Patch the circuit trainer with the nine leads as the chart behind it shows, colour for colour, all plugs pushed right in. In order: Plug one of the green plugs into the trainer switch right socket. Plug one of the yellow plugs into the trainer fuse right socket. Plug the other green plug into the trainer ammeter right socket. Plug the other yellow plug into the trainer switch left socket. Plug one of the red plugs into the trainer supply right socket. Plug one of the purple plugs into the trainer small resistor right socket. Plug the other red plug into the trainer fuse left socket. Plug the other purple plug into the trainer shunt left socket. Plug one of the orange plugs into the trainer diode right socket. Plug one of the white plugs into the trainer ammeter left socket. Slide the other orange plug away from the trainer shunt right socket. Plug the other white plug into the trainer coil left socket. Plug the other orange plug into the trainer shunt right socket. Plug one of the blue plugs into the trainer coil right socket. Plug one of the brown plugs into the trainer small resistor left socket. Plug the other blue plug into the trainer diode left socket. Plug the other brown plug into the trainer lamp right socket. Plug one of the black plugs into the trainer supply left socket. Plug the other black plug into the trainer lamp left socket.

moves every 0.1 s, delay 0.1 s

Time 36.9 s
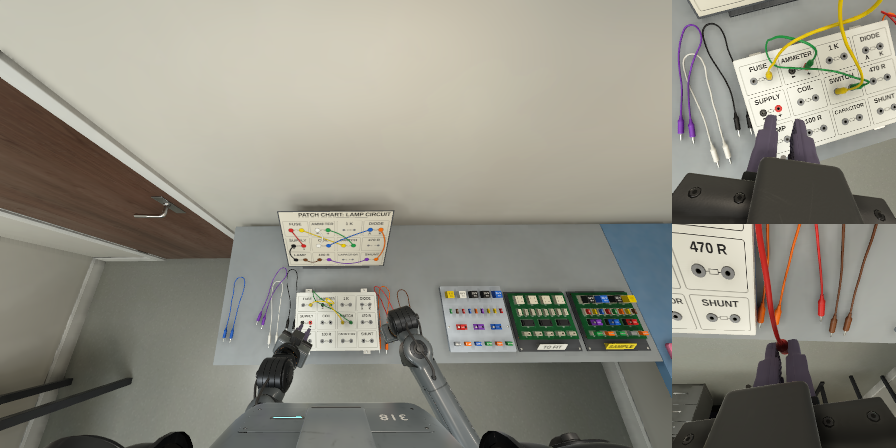C569 R549723228508596474596500529010e574639164 L470705236516592535590500457017e437617138 E500569

R473479507516492506500 L454505517483496507500
R470480506516492507500 L457511516483496507500
R469482506515492507500 L463516514484495507500
R468484506514492507500 L467518512484495507500
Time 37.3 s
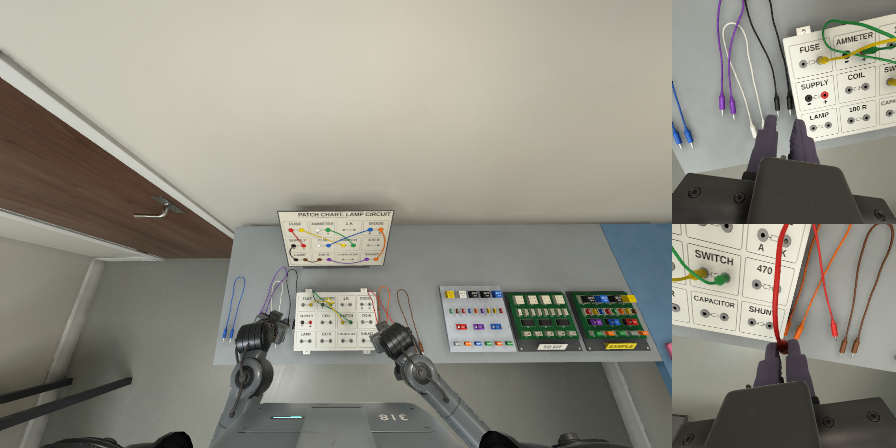C569 R535712230500600502591499542010e599633170 L449709243503600508593500464017e434633153 E500569

R465487505513492508500e533502556 L469520511484496506500
R465489504512493508500e514507552 L472522510485496505500
R462491503512493508500e496512540 L476525507484496505500
R459493505514492508500e484515528 L477528507483496506500
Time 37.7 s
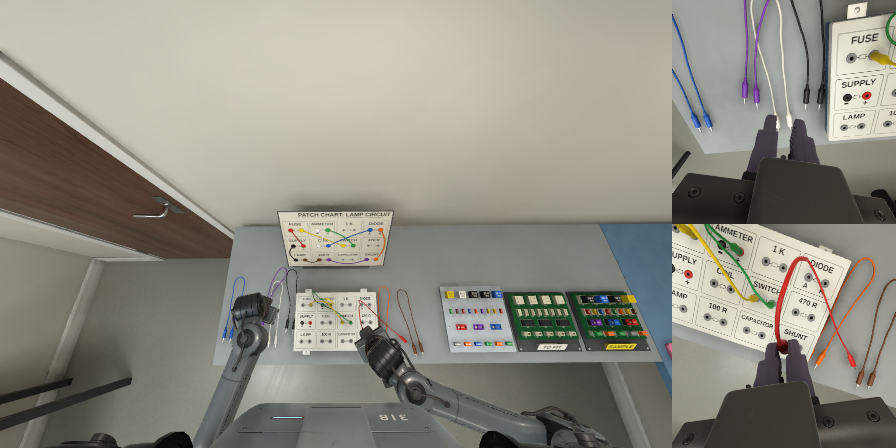C569 R521707232489598518586500551010e608635189 L438717247496599487595500470017e429641166 E500569

R454496506514491509500e477516516 L479531507483496505500
R450500505514491509500e474515507 L482533504483496504500
R447506505513492510500e472514503 L486534503483496504500
R446513505512493510500e472513503 L488534502484496504500
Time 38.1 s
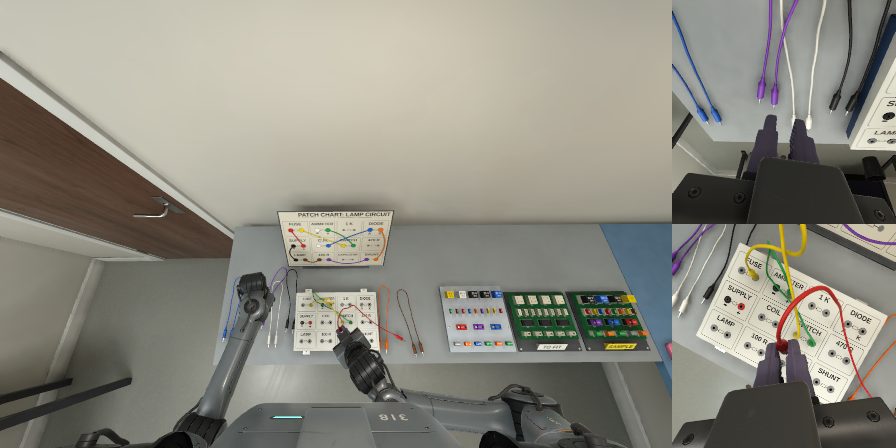C569 R501707235473589536579499562010e599642197 L430732250491592462597500476017e427648186 E500569

R450522506511493509500 L492529501486496503500
R456531505509494509500 L495521499490497502500
R466538503506495507500 L497513499494499502500
R477544502504496505500 L499506499
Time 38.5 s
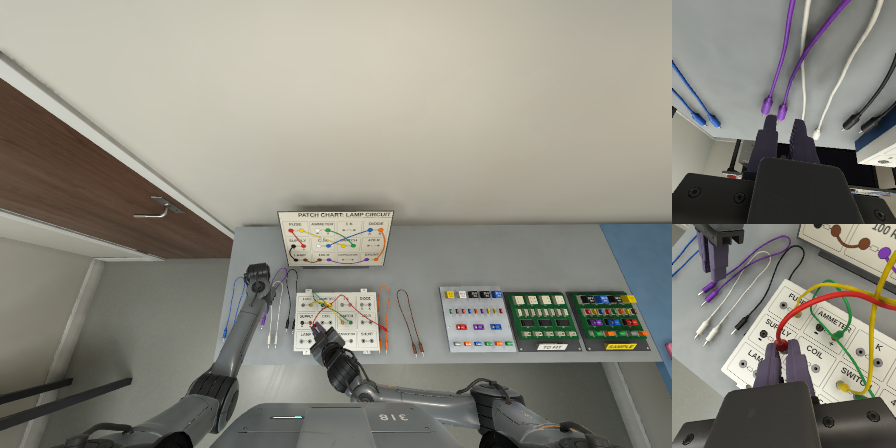C569 R478720237457577546572499569010e583648199 L426743250489582444598500481017e430651205 E500569

R487541502502498503500 L500501500500500500500
R495532501500499501500
R500520501
hold
